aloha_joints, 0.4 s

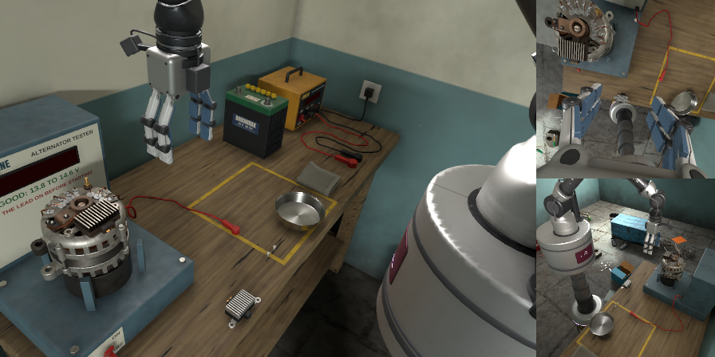R joints -18 41 87 -4 52 21, 553 156 395, 3 -5 -100, -1 -100 5, 84. Torso joints 371. Camera 160 561 723, 38 -72 -58, -83 -54 12
[-0.316, 0.709, 1.511, -0.070, 0.905, 0.365, 0.70, 0.371]

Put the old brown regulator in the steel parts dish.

[-0.449, 0.933, 1.163, -0.080, 1.017, 0.487, 0.70, 0.371]
